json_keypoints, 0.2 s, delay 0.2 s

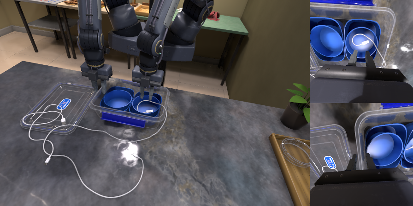R 438 -149 85, 0 0 -100, 0 100 0, 28. L 450 60 109, 0 -1 -100, 4 100 -1, 24. Base. Camera 982 162 560, -74 -9 -67, -19 98 8
{"right": {"points": [438.4, -149.3, 204.7, 438.2, -172.6, 84.6, 438.0, -124.9, 84.8]}, "left": {"points": [449.5, 60.7, 229.3, 450.6, 82.2, 109.2, 449.0, 37.8, 109.5]}, "base": [0.0, 0.0, 0.000]}

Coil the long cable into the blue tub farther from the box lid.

{"right": {"points": [438.1, -149.8, 201.0, 438.1, -172.9, 80.9, 438.0, -125.3, 81.1]}, "left": {"points": [449.3, 60.4, 229.6, 467.4, 73.2, 109.6, 431.2, 47.4, 109.6]}, "base": [0.2, 0.1, 0.000]}
